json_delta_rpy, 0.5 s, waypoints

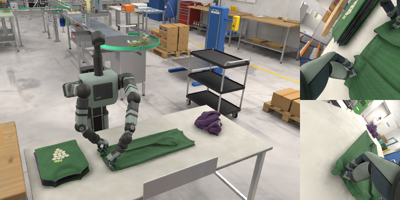R 379 -106 816, 1 0 -100, -1 100 0, 2, tips 12 25 105, 17 40 105, 3 41 106, -11 40 103. L 551 -110 817, 1 0 -100, 1 100 0, 1, tips 13 -30 106, 18 -44 106, 6 -44 106, -11 -39 102. Base. Camera 1843 -574 1925, -79 44 -43, 48 88 2

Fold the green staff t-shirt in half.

{"right": {"position": {"x": 0.4, "y": 11.2, "z": 25.0}, "rotation": {"roll": 0.0, "pitch": 0.1, "yaw": -0.1}, "grip": 0.00, "thumb": {"thumb_x": 4.9, "thumb_y": 35.0, "thumb_z": -16.1}, "index": {"index_x": -2.2, "index_y": -18.9, "index_z": -10.0}, "middle": {"middle_x": 1.1, "middle_y": -11.0, "middle_z": -6.3}, "ring": {"ring_x": 0.6, "ring_y": -1.0, "ring_z": -0.2}}, "left": {"position": {"x": -1.6, "y": 18.0, "z": 25.0}, "rotation": {"roll": 0.5, "pitch": 0.4, "yaw": 0.4}, "grip": 0.00, "thumb": {"thumb_x": 4.4, "thumb_y": -35.7, "thumb_z": -18.8}, "index": {"index_x": -2.6, "index_y": 19.0, "index_z": -9.7}, "middle": {"middle_x": -2.4, "middle_y": 9.6, "middle_z": -5.4}, "ring": {"ring_x": 0.3, "ring_y": 1.2, "ring_z": -0.5}}, "base": {"forward": 0.1, "left": -0.1, "turn_left": 0.0}}
